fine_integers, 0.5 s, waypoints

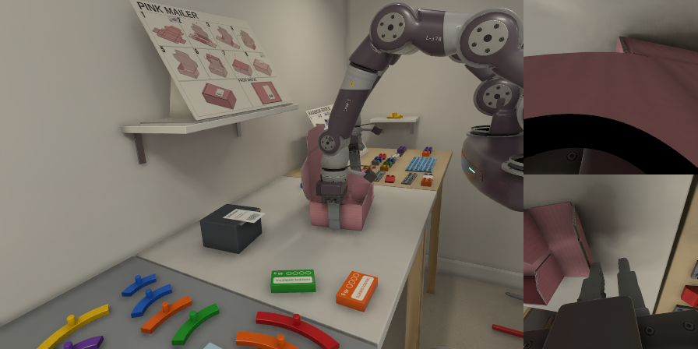R 439 -235 867, -13 24 -96, -5 -97 -24, 20. L 452 90 815, 0 0 -100, -4 -100 0, 14. Base. Camera 300 878 1181, 40 -88 -27, -92 -39 -8
43871,-23461,86658,-28925,435,1996,1956,45242,9014,81472,31397,-586,41,1361,0,0,0

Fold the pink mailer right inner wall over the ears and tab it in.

43954,-17051,89251,-28198,539,-185,8031,45140,8966,80716,31435,-561,6,1035,0,-13,-4
